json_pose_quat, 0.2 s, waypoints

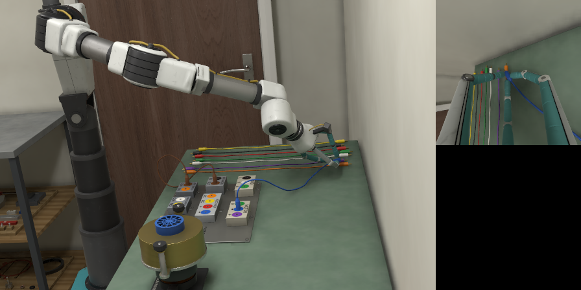R 800 -302 36, 58 49 -64, -49 -42 -77, 12, tips 0 -16 199, 10 6 198, -10 4 198. Base. Camera 516 -1955 664, -3 95 -31, 99 0 -11
{"arm": {"position": [0.800, -0.302, 0.036], "rotation": [0.383, -0.822, 0.382, -0.177], "gripper": 0.012, "thumb": [0.000, -0.016, 0.199], "index": [0.010, 0.006, 0.198], "middle": [-0.010, 0.004, 0.198]}, "base": [0.000, 0.000, 0.000]}

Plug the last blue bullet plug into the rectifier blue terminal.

{"arm": {"position": [0.800, -0.302, 0.030], "gripper": 0.000, "thumb": [0.000, -0.017, 0.199], "index": [0.001, 0.004, 0.196], "middle": [-0.001, 0.003, 0.195]}}
